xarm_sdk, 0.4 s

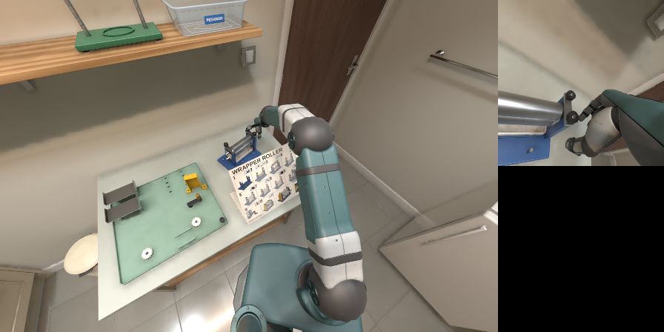R 714 289 161, 0 0 -100, 92 39 -1, 23, tips 15 22 125, 15 76 126, 6 44 74. Base. Camera 12 189 803, 59 13 -80, 21 -98 0
arm.set_servo_cartesian([714.1, 289.3, 161.0, -179.7, 0.1, 112.7])
arm.set_gripper_position(203)
arm.move_thumb(14.8, 21.9, 124.7)
arm.move_index(14.5, 76.1, 125.7)
arm.move_middle(6.1, 43.6, 74.1)
base.move(0.0, 0.0, 0.0)

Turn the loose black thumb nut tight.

arm.set_servo_cartesian([690.6, 287.2, 161.3, -179.8, -0.1, 113.2])
arm.set_gripper_position(186)
arm.move_thumb(14.9, 21.3, 124.7)
arm.move_index(14.8, 71.6, 125.6)
arm.move_middle(6.3, 43.7, 73.6)
